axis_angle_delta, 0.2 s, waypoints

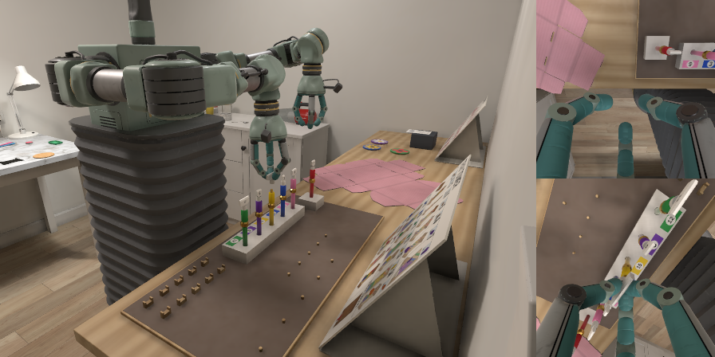R 415 32 986, 7 0 -100, -100 -1 -7, 1, tips 0 -13 146, 6 4 145, -5 3 145. L 364 349 1058, 0 0 -100, 50 -86 0, 35, tips 0 26 147, 22 -13 146, -22 -13 146. Base. Camera 846 -640 1274, -51 78 -35, 84 54 0

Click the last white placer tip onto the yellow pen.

right position: -0.5 0.8 -0.2; rotation: 0.64 -0.64 -0.43 0.2; gripper: 1.6; thumb: 0.0 2.0 -1.2; index: -2.4 -1.4 -1.9; middle: 2.3 -1.3 -2.0
left position: 0.0 0.0 0.0; gripper: 3.5; thumb: 0.0 0.0 0.0; index: 0.0 0.0 0.0; middle: 0.0 0.1 0.0
